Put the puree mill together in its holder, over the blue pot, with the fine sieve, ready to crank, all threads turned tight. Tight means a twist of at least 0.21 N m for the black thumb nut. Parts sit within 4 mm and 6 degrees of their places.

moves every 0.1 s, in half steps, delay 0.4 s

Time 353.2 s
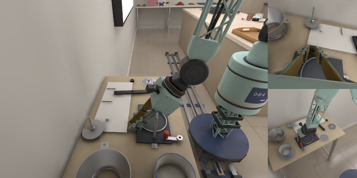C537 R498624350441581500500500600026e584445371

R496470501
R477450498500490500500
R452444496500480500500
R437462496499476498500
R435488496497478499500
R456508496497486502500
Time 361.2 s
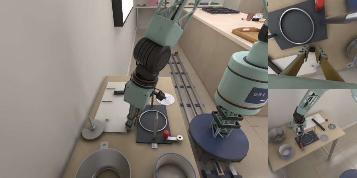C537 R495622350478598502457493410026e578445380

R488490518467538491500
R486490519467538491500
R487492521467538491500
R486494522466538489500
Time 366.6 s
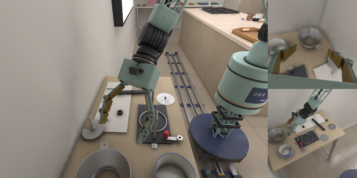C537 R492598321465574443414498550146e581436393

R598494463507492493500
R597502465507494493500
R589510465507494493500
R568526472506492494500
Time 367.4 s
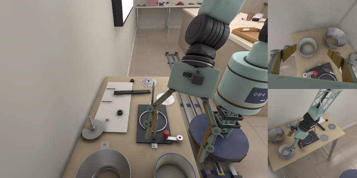C537 R530597306473581448410498544146e601425381

R500504500
R500502500
hold
hold
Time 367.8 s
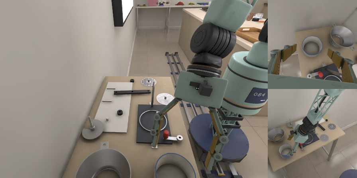C537 R534602304476583449410499543146e600428376

hold
R498510494
R494522487
R489540476
R484550469
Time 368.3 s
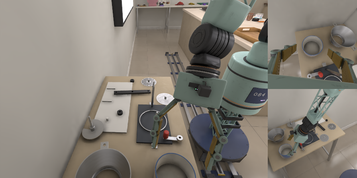C537 R534603304476583449409500542146e600428376

R485554467
R486546471498500501500
R490534478
R493520486
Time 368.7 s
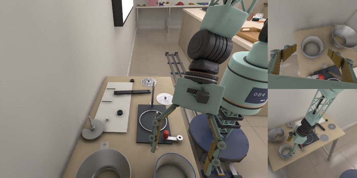C537 R533607301477583449409500542146e597432373

R497508492
R499502498
hold
R500498500500500500460
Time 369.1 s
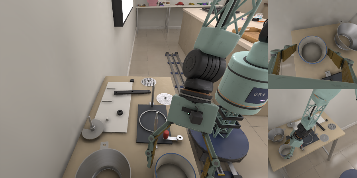C537 R530618295477583449409500542146e591441366

R500500500
hold
hold
hold
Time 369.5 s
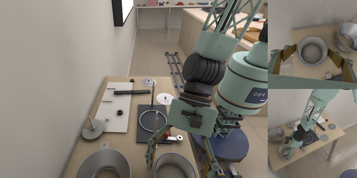C537 R529619294476583449409500542146e590442365

hold
hold
hold
hold
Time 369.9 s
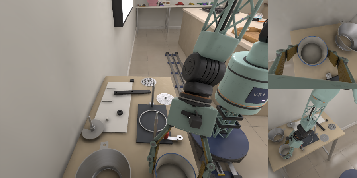C537 R529619294477583449409500542119e590442365

hold
R500486500
R500470500
R501442502500498500500
R500418500500496500500
R501402502500494500500
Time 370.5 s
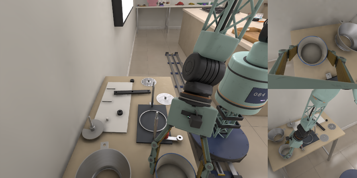C537 R529619294477583449409500542119e590442365

R500400500500492500500
R499400498500492500500
R500398500499492498500
R501396504499492498500
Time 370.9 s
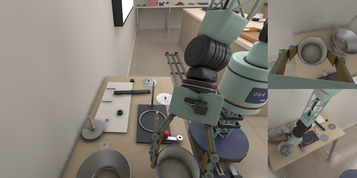C537 R529602294477583448408500540119e599431372

R498398511500492500500
R493406533500494500500
R491424562500494500500
R487454585497492499500
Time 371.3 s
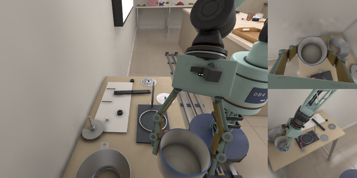C537 R530580294481583447406500534119e609419381

R486482598499492498500
R485502604501492497500
R486508605502492499500
R484510607503494501500
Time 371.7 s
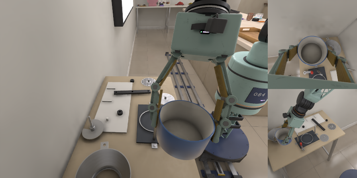C537 R528564304482583447405499530119e615412390

R486510605502494499500
R486514605503492498500
R486524601503492498500
R487546588503494498500
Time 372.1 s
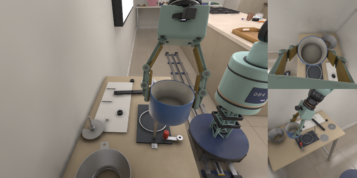C537 R525565329486582444403499524119e613410405

R491570573503494501500
R492590546503494501500
R497600524503494501500
R500606507504494499500
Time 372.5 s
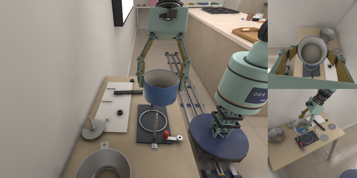C537 R522568348489582444402500519119e609410414

R501604502503494501500
R501590502501494502500
R501576502501496502500
R501552502
